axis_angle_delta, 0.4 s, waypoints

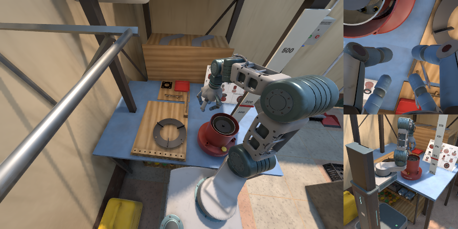R 513 21 257, 6 1 -100, 52 86 4, 43, tips 0 -30 158, 36 0 158, 0 32 158, -36 0 158. Base. Head 7 53. Camera 14 172 793, 60 7 -79, 12 -99 0

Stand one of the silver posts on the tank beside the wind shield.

position: 3.7 4.1 -1.1; rotation: -0.15 0.98 -0.14 1.0; gripper: 2.4; thumb: 0.0 0.8 0.0; index: -1.1 0.0 -0.1; middle: 0.0 -0.8 -0.1; ring: 1.2 0.0 -0.1
